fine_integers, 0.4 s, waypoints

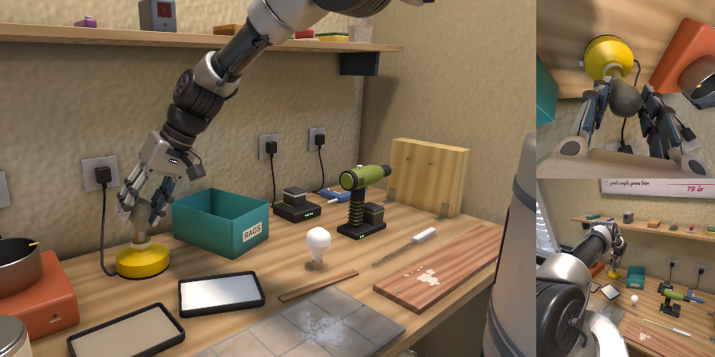R 710 305 128, 28 41 -87, -9 91 40, 50. Camera 2 511 404, 77 -57 -29, -59 -81 0
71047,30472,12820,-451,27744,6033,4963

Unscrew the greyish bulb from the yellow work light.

71087,30522,12718,-1402,27463,6353,6574
